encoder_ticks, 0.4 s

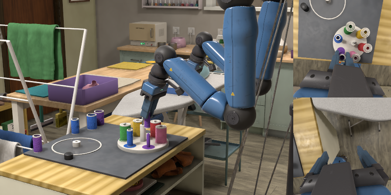R joints 17 2 123 6 -105 -14, 473 -312 144, 35 -1 -94, -1 -100 0, 94. L joints -8 -10 136 -1 -106 2, 403 176 149, 34 -3 -94, -9 -100 0, 21. Torso joints 782. Base. Camera -383 1543 604, 48 -84 -24, -87 -50 -1
2239,2067,3443,2112,856,1890,94,1961,1929,3599,2038,844,2074,21,782,0,0,2048

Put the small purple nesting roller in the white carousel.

2239,2066,3445,2112,856,1890,94,1958,1918,3604,2036,849,2077,18,782,0,0,2048
